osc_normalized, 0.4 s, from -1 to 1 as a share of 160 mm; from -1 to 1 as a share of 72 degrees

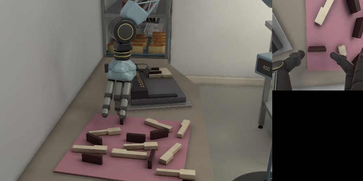R 718 -187 78, 2 4 -100, 59 81 5, 73, tips 0 -50 176, 30 122 159, 0 47 178, -30 123 159. Base. Camera 1117 880 610, -36 -85 -39, -92 39 0

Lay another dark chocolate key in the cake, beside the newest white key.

[0.004, 0.002, -0.005, -0.004, -0.001, 0.007, 0.05, 0.000, 0.000, 0.000, 0.000, 0.000, 0.000, 0.000, 0.000, 0.000, 0.000, 0.000, 0.000, 0.000, 0.000, 0.000]
